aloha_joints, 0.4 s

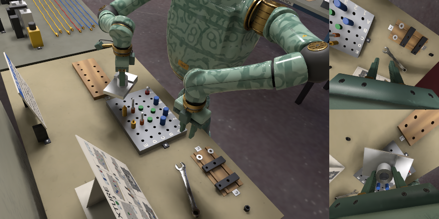R joints 57 23 -62 107 115 -141 -17, 403 -86 1066, 1 -1 -100, -61 -79 0, 42. L joints 107 51 -127 116 -113 75 -133, 387 254 1048, -1 1 -100, -8 100 1, 28. Torso joints 471. Base. Camera 871 563 1681, -54 -47 -69, -72 68 10
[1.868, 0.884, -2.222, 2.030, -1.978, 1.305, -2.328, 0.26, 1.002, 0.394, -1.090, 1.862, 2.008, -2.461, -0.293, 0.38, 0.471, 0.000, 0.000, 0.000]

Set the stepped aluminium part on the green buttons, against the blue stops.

[1.869, 0.886, -2.222, 2.032, -1.979, 1.305, -2.328, 0.26, 0.999, 0.309, -1.199, 1.952, 2.005, -2.461, -0.693, 0.27, 0.471, 0.000, 0.000, 0.000]
